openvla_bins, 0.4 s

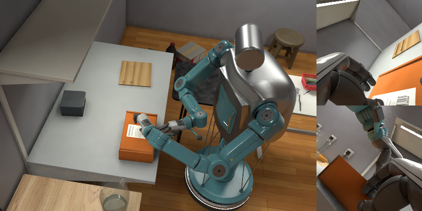R 11 156 1513, -76 59 28, -56 -37 -74, 14, tips 15 32 125, 21 61 126, 4 61 125. L -90 93 1475, -33 26 91, 39 91 -12, 28, tips 16 -24 125, 21 -67 125, 4 -66 125. Base. Camera 2054, 10 -68 -73

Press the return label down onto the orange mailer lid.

128 128 128 128 128 128 39 128 128 128 128 128 128 129 128 128 91 115 148 128 128 128 66 128 127 128 128 128 128 128 128 128 128 128 128
